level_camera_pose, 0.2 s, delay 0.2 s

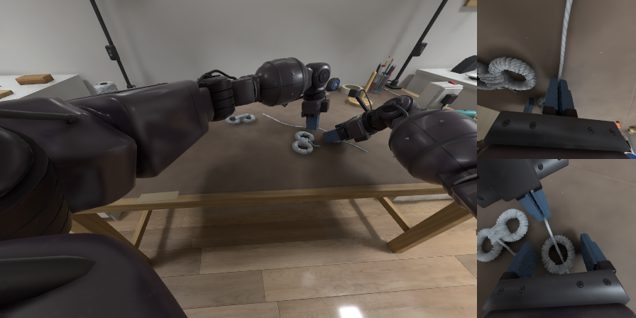R 344 313 484, -45 71 55, 78 1 62, 76. L 281 311 533, 20 97 -15, 59 0 81, 3. Camera 1097, 0 67 74, 100 0 0
R586578371455571555578501562076 L570578383520597485559500581003

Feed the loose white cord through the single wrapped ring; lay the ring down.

L570578383520597485559500581028
